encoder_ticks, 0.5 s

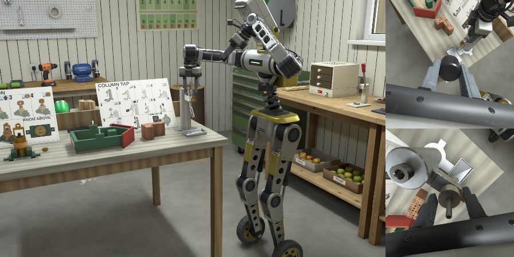R joints 96 33 -84 98 -84 98 -161, 444 -114 234, 0 0 -100, -73 68 0, 46. L joints 94 47 -44 124 -81 93 33, 369 106 426, 45 -49 -75, -74 -67 0, 33. Torso joints 476. Base. Camera 1347 1675 580, -44 -86 -27, -89 46 -1
3143,2418,1087,3161,1096,3166,213,46,3118,2586,1552,3461,1125,3109,2421,33,476,0,0,2048

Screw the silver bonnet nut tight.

3143,2419,1087,3162,1096,3166,213,1,3118,2586,1553,3461,1125,3109,2421,24,476,0,0,2048
